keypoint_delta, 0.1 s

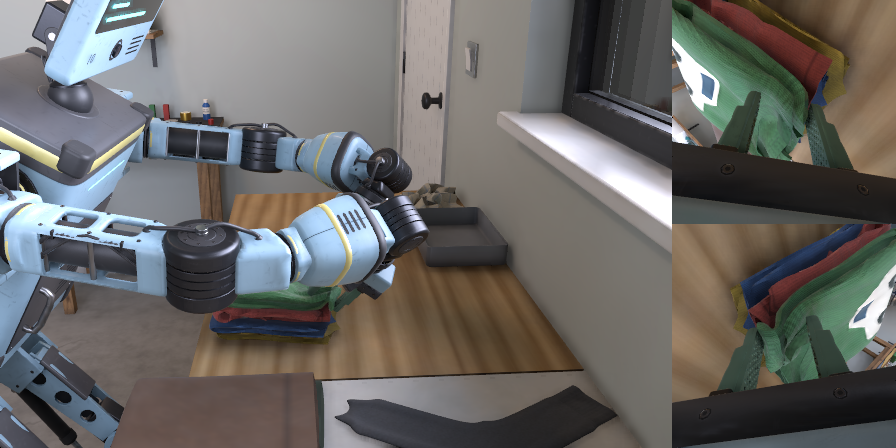R -17 513 992, -54 76 37, -81 -58 1, 42. L -15 510 1127, -56 75 -35, 81 59 -2, 44. Base. Camera 602, 0 36 93, 100 0 0

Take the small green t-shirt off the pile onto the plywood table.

R503501500491494500505502500 L502501500493495500507505500
